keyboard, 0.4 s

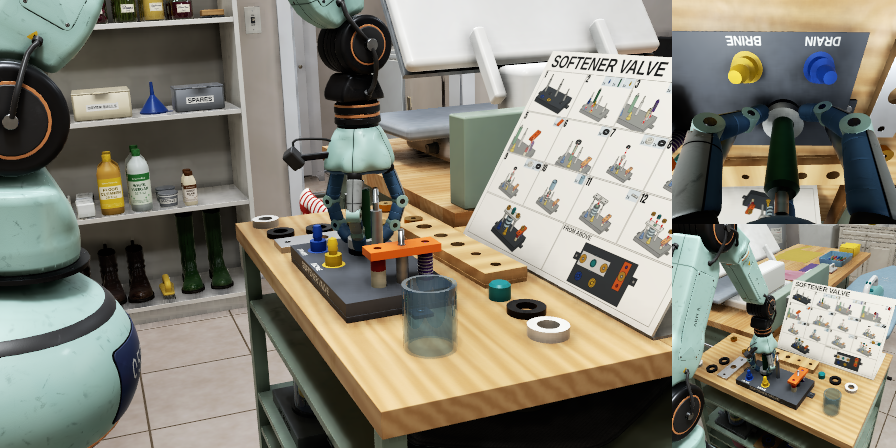R 21 293 1006, 0 100 0, 21 0 98, 37, tips 0 -26 146, 23 13 146, -24 13 146. Base. Camera 340, -1 26 96, 100 5 0

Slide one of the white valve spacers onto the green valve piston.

> r1 z5 thumb 0 -13 4 index 14 9 5 middle -14 9 5
